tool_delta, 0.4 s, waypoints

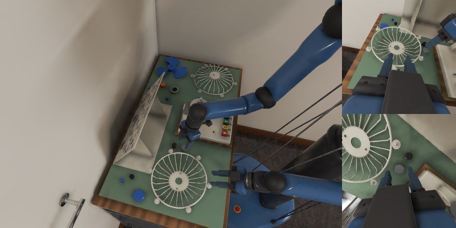R 68 910 461, -18 98 -10, -50 0 87, 46. L 179 854 267, -84 50 21, 24 0 97, 34. Base. Camera 1806, 0 82 57, 100 0 0

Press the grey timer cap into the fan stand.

R489500555 L500500500 B500500500
